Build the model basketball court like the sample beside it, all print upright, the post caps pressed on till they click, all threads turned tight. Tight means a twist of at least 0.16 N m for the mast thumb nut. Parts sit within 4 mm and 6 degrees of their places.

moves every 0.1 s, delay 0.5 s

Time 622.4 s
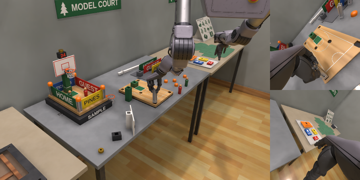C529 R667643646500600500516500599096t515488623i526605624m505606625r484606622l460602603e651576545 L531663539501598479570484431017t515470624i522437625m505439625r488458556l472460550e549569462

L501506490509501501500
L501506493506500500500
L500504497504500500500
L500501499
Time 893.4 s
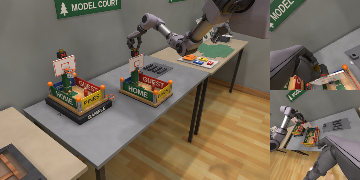C529 R637586581472548417425543551096t515488623i526605624m505606625r484606622l460602603e732572557 L498610589500600500582500443019t515471624i522438625m505437625r488457556l472460550e566582514

L499500500500549499500
L499500500500544499500
L499499499500536498500
L500499499500527498500t500490497i500505498m500505498
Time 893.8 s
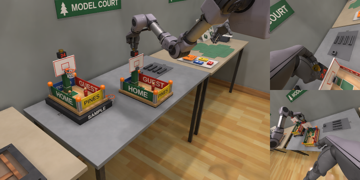C529 R637586581472548417425543551096t515488623i526605624m505606625r484606622l460602603e732572557 L498610589499600499526500403019t515471624i522438625m505437625r488457556l472460550e556583507

L500499499500517499500t500501500i500501500m500501500
L500500500i500499500m500499500
L500500500499498500500
L500500500499489500500t499500500i500499500m500499500
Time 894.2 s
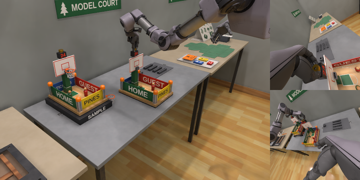C529 R637586581472548417425543551096t515488623i526605624m505606625r484606622l460602603e732572557 L498610589499600500461500408019t515471624i522438625m505437625r488457556l472460550e542574509

L500500500500480500500t500501500i500499500m500499500
L500501499500469500500t500504500i500495500m500495500
L500501499500460500500t500505500i501493500m500494500r500502505l500501504
L501501500500453500500t500503500r500503506l501502506
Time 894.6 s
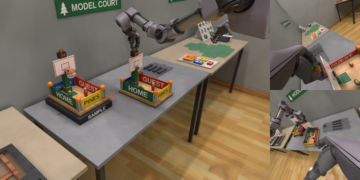C529 R637586581472548417425543551096t515488623i526605624m505606625r484606622l460602603e732572557 L498610589500600500443500418023t515474624i522436625m505436625r488457556l472460550e537566513

L501500501500451500500i500497500r500502508l501502507
L501500501500451500500t500499500r500501506
L500500500500451500500l500500503
L500501500499451501500r500500502l500500502
